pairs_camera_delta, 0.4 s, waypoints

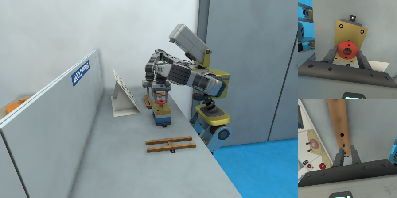R 11 -32 1350, 3 92 39, 97 -11 21, 22. L 78 11 1103, 4 93 38, -99 9 -12, 60. Base. Camera 568, -3 -92 -38

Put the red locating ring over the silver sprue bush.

R: position x=+0 y=+0 z=+0 | L: position x=+0 y=+3 z=+2 rotation rx=+0.2 ry=+0.6 rz=+0.3 grip=-10 | base forward=+0 left=+0 turn_left=+0.0
